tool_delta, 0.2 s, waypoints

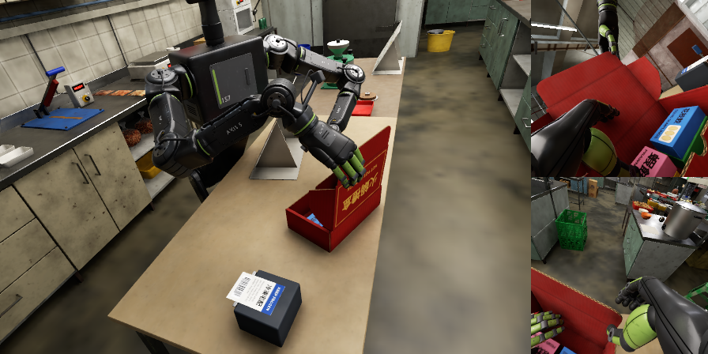R 122 396 583, 20 93 30, 72 7 -69, 40, tips 16 23 123, 21 76 125, 4 80 125, -12 79 121, -27 81 109. L 172 577 739, 9 73 -68, -10 68 72, 93, tips 17 3 124, 21 -103 125, 4 -106 125, -12 -106 122, -28 -102 103. Base. Camera 1455, -8 56 82, 99 14 0

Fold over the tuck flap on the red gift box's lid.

R560500477500466506509t499492501i500503501m500499501r500500500l500500500 L501501502500500498503t501504499i500498500m500500500r499499499l500499499 B500500500
